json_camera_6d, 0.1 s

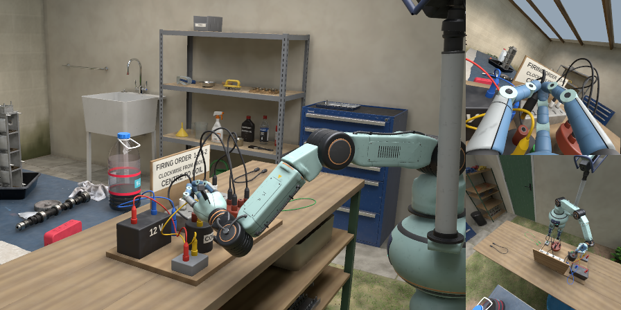R -112 93 1468, -47 -49 74, 87 -10 49, 0, tips 0 -13 148, 4 2 149, -5 2 149. Base. Camera 1491, 3 -97 -24
{"arm": {"position": [-0.112, 0.093, 1.468], "rotation": [0.163, -0.868, -0.468, 0.869, -0.098, 0.485], "gripper": 0.000, "thumb": [0.000, -0.013, 0.148], "index": [0.004, 0.002, 0.149], "middle": [-0.005, 0.002, 0.149]}, "base": [0.000, 0.000, 0.000]}

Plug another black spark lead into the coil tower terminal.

{"arm": {"position": [-0.112, 0.093, 1.467], "rotation": [0.164, -0.868, -0.469, 0.868, -0.098, 0.486], "gripper": 0.023, "thumb": [0.000, 0.008, 0.136], "index": [-0.022, -0.013, 0.127], "middle": [0.022, -0.013, 0.128]}, "base": [0.000, 0.000, 0.000]}
